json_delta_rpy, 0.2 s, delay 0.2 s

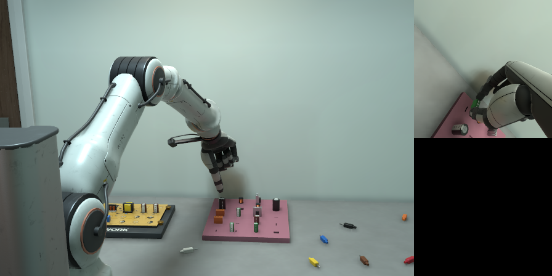R 870 -174 85, 6 -26 -96, 100 9 3, 4, tips 30 49 178, 31 91 180, 8 57 91, -14 53 83, -30 54 77. Base. Camera -658 -344 593, 96 14 -23, 13 -99 -3

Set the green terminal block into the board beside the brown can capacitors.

{"arm": {"position": {"x": -8.1, "y": 19.4, "z": 4.3}, "rotation": {"roll": 0.0, "pitch": -0.1, "yaw": 9.1}, "grip": 0.00}}
